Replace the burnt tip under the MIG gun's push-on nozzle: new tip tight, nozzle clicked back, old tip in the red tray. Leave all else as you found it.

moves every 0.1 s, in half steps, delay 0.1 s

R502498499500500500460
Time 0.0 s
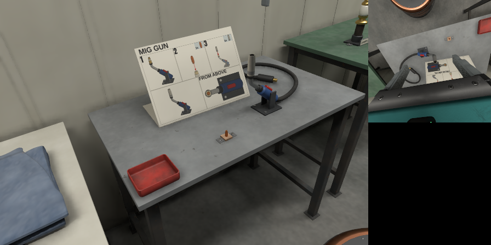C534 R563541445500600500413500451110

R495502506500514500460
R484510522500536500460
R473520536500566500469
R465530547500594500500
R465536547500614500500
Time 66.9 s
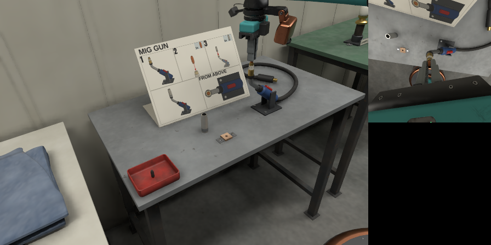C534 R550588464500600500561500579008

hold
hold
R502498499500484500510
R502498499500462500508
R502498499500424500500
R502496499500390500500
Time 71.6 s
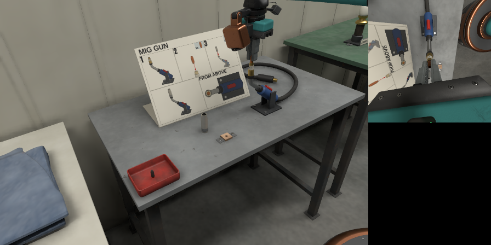C534 R550588464500600500565500424008

R500498500501652502500
R500498500501652502500
R500498500501652502500
R500498500501654502500
R500498500501654502500
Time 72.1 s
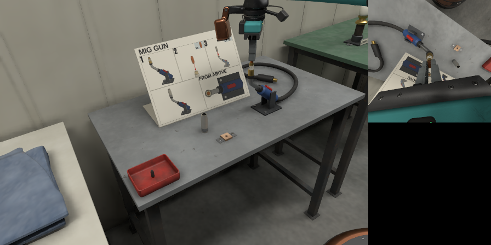C534 R550588464500600500459500409008

R500498500503654500500
R500498500503652500500
R500498500503652500500
R500498500500652500500
R500498500502654499500
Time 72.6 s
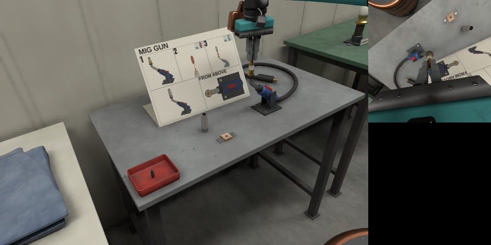C534 R550588464500600500401500488008

R500498500502654499500
R501498502502654499500
R501498502500652500500
R501498502500652500500
R501498502500652500500
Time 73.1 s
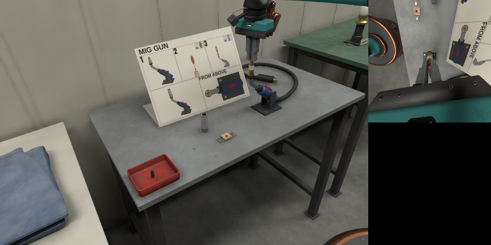C534 R549588464500600500439500579008

R502498499500654500500
R502498499500654500500
R502498499500650500500
R502498499500616500500
R502498499500570500500
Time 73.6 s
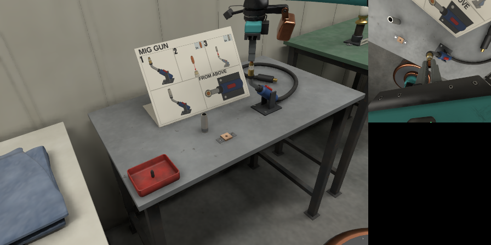C534 R549588464500600500537500593008

hold
R502498499500510500500
hold
hold
R502498499500482500510
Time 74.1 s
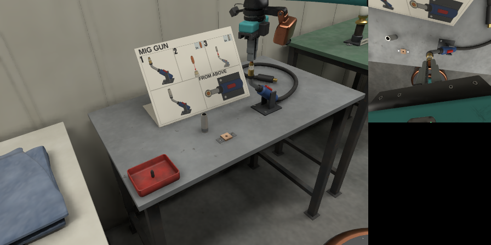C534 R549588464500600500563500578008

R502498499500460500508
R502498499500422500500
R502498499500390500500
R502498499500368500500
R502498499500358500500
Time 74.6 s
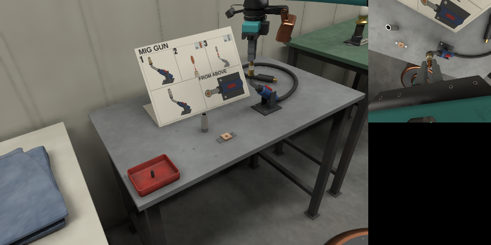C534 R549588464500600500535500594016

R502498499502354499500
R502498499502352499500
R502498499502350499500
R502498499500350500500
R502498499500352500500
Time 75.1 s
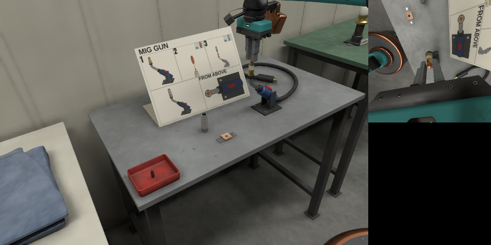C534 R549588464500600500442500581016

R502498499500352500500
R503498498500352500500
R503498498500352500500
R502496499498352501500
R502496499498352501500
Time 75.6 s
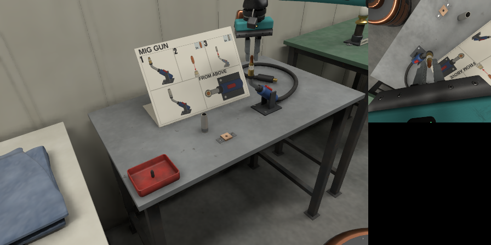C534 R550588464501600500400501495016

R502496499498352501500
R502498499501352502500
R502498499501352502500
R502498499500350500500
R502498499500350500500
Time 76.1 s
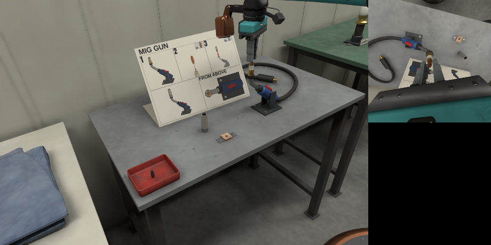C534 R549588464500600500451500413016

R502498499500352500500
R502498499500352500500
R502498499500352500500
R502498499499354498500
R502498499499368498500
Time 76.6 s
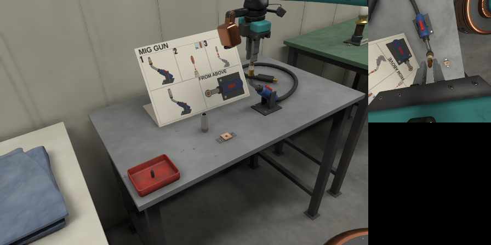C534 R549588464500600501538501408016

R502498499499388498500
R500498497500424500500
R500496497500456500500
hold
hold
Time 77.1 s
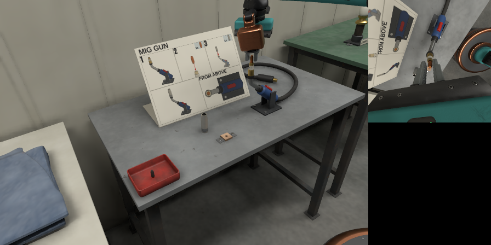C534 R549588464500600500593500463016

R502498499
hold
R502498499500502500484
hold
hold
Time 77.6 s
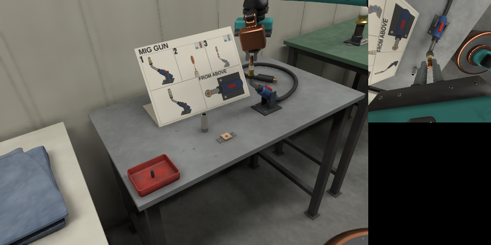C534 R550588464500600500594500466009

hold
R500498500500504500500
R500498500500528500500
R500498500500560500500
R500498500501596502500
R500498500501624502500
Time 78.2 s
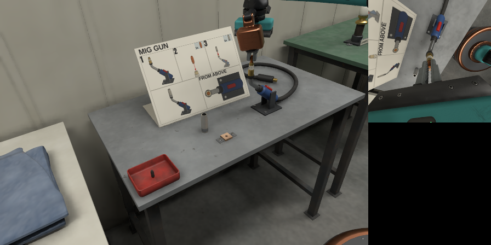C534 R550588464500600500591500459008

R500498500501642502500
R500498500501650502500
R500498500501654502500
R500498500501654502500
R500498500501654502500
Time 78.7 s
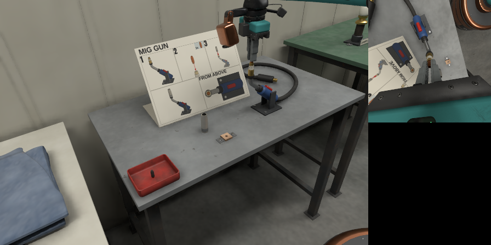C534 R550588464500600500520500402008

R500498500501654502500
R500498500503654500500
R500498500503654500500
R500498500502654499500
R500498500500654500500
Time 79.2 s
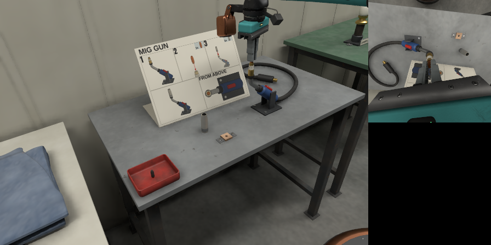C534 R550588464500600500426500432008

R500498500500654500500
R500498500502654499500
R500498500502654499500
R500498500502654499500
R500498500502654499500
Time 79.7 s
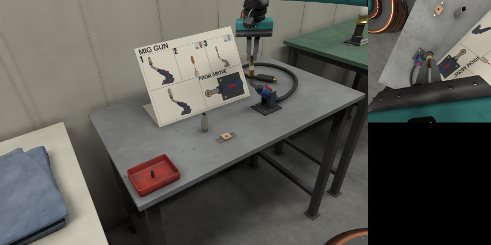C534 R550588464500600500404500529008

R500498500500654500500
R500498500500654500500
R500498500500654500500
R500498500500654500500
R500498500500654500500
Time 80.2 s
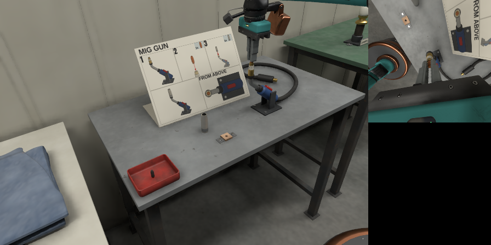C534 R550588464500600500465500594008

R500498500500650500500
R500498500500616500500
R500498500500572500500
hold
hold
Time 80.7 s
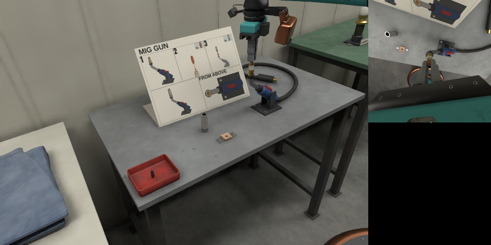C534 R550589464500600500559500581008

hold
hold
R502498499
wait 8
R502498499500484500510
R500498500500460500508
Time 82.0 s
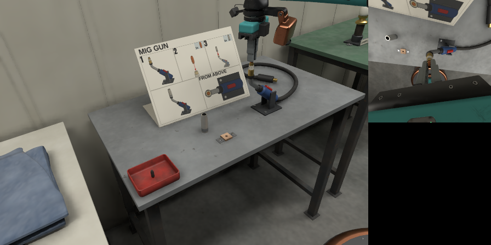C534 R550589464500600500563500578008

R500498500500422500500
R502498499500386500500
R502498499500362500500
R502498499500350500500
R502498499500348500500
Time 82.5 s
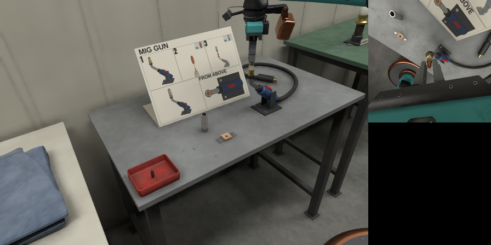C534 R549589464500600500506500600016

R502498499501346502500
R503498498501346502500
R503496498501346502500
R502496499501346502500
R502498499500346500500
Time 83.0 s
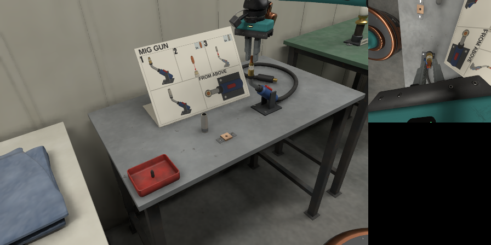C534 R550589464500600500417500556016

R502498499500344500500
R502498499500344500500
R500498497501346502500
R500498497501346502500
R502498499501346502500
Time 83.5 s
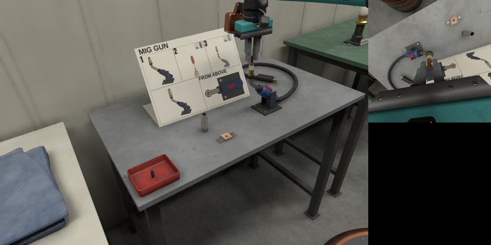C534 R549589464500600500406500465016

R502496499500346500500
R502496499500346500500
R502498499500346500500
R502498499500344500500
R502498499500344500500
